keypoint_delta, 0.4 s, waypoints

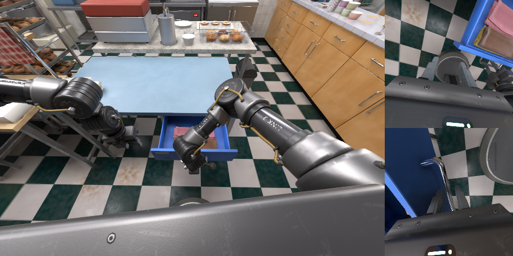R 8 682 255, 1 95 31, -1 31 -95, 30. L -262 506 270, 8 99 9, 99 -8 10, 50. Base. Head -6 54. Camera 1423, 0 81 58, 100 0 0

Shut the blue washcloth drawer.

R500500500499509471500490528 L500500500 B500500500
